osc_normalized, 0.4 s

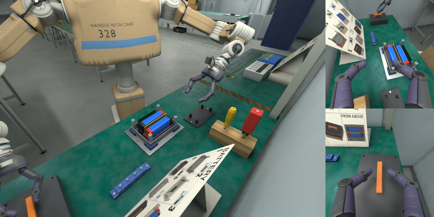R 555 -420 103, 73 24 -64, 31 -95 0, 35, tips 0 -26 146, 0 25 147. L 440 200 243, 13 -76 -64, -98 -18 0, 62, tips 0 40 146, 0 -39 146. Base. Camera 845 -132 578, -70 33 -63, 41 91 2

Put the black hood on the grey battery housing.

[-0.003, 0.007, -0.037, 0.000, 0.000, 0.000, 0.45, 0.000, 0.000, 0.000, 0.000, 0.000, 0.000, 0.000, 0.000, 0.000, 0.000, 0.000, 0.000, 0.01, 0.000, 0.000, 0.000, 0.000, 0.000, 0.000, 0.000, 0.000, 0.000]
